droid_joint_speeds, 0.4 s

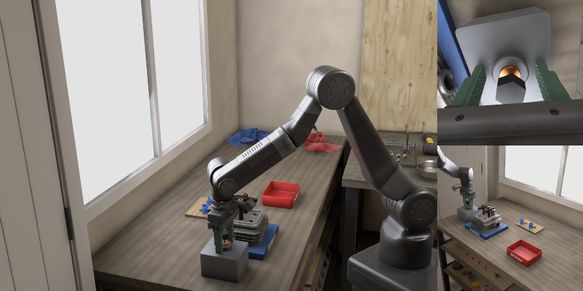R joints -64 42 80 0 58 -146, 349 450 90, 0 0 -100, -50 87 -1, 60. Torso joints 438. Base. Camera -633 1105 785, 79 -52 -31, -56 -83 -4

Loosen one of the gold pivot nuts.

[0.01, -0.16, -0.10, 0.00, 0.26, 0.23, 0.73, 0.000, 0.000, 0.000, 0.000]
